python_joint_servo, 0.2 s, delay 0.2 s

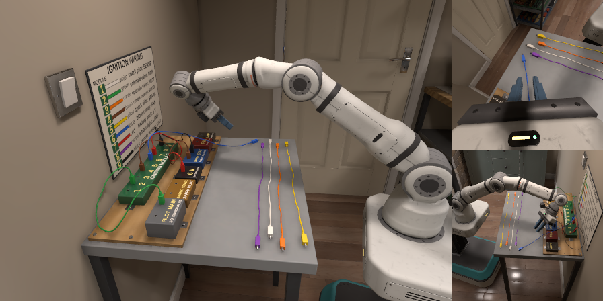R joints -1 50 51 -32 108 -45, 662 -105 960, -45 -50 -74, -71 71 -5, 22. Torso joints 364. Base. Camera 279 785 1350, 36 -81 -46, -92 -39 -4
arm.servo_j([-0.010, 0.877, 0.892, -0.551, 1.880, -0.791])
arm.gripper.move(0.022)
torso.move(0.364)
base.move(0.000, 0.000, 0.000)

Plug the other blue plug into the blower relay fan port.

arm.servo_j([0.023, 0.896, 1.094, -0.702, 1.816, -0.812])
